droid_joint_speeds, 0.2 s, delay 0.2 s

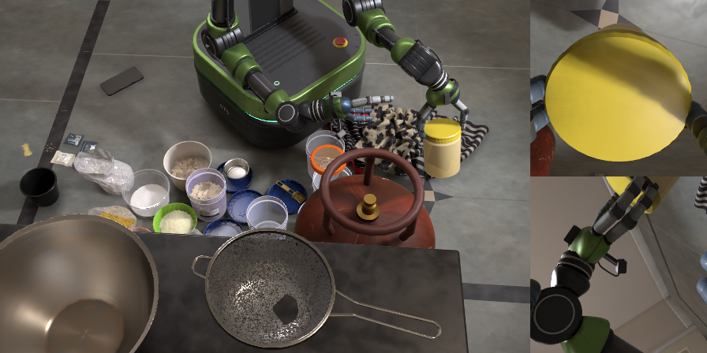R joints 4 -18 107 122 -52 96, 483 -52 365, 47 86 -20, -47 5 -88, 124, tips 0 -71 145, 12 70 146, -12 70 147. L joints -21 12 97 -39 -81 -100, 615 89 276, 32 -13 -94, 56 83 8, 97, tips 0 57 145, 12 -58 146, -12 -57 146. Torso joints 16. Camera 1228 -1002 1708, -47 35 -81, 64 77 -4

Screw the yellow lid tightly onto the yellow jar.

[0.00, 0.00, 0.00, 0.00, 0.00, 0.00, 0.02, 0.000, 0.000, 0.000, 0.000, 0.000, 0.000, 0.000, 0.000, 0.000, 0.01, 0.58, -1.20, 0.03, 0.16, 0.03, 0.35, 0.000, 0.000, 0.000, 0.000, 0.000, 0.000, 0.000, 0.000, 0.000, 0.000]
